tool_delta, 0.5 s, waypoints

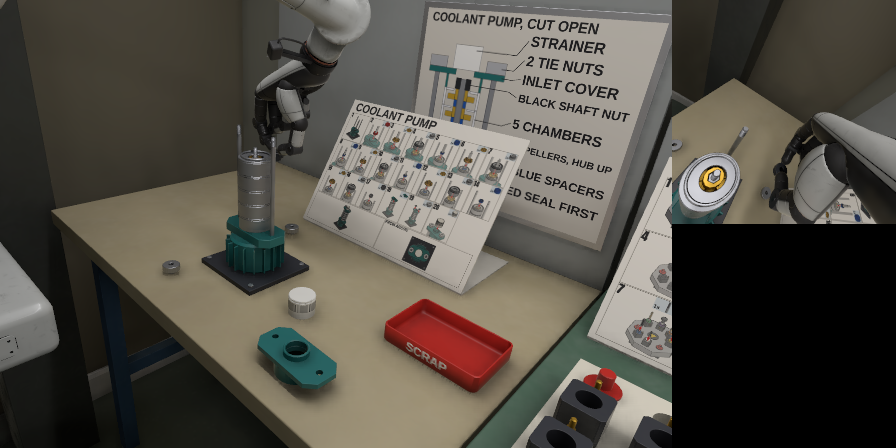R -93 265 895, -1 100 1, -64 -1 77, 7, tips 25 46 155, 26 84 157, 9 63 89, -14 61 79, -31 59 72. Base. Camera 457, 3 41 91, 100 -7 0

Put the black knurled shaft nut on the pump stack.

R522444431501501537493t501515494i502486493m500500500r500500500l501500500 B500500500
